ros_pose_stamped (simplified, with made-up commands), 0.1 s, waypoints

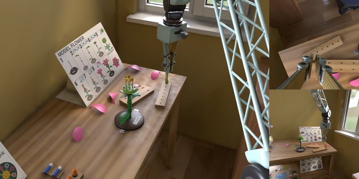R 526 -730 148, 1 0 -100, 47 88 0, 8. Base. Camera 181 591 943, 31 -77 -57, -93 -38 1
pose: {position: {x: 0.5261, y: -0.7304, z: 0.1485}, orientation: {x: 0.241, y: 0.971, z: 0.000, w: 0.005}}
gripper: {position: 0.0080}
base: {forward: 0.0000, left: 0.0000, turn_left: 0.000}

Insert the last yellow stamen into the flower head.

pose: {position: {x: 0.5371, y: -0.6872, z: 0.1925}, orientation: {x: 0.112, y: 0.994, z: 0.000, w: -0.002}}
gripper: {position: 0.0000}
base: {forward: 0.0000, left: -0.0001, turn_left: 0.000}
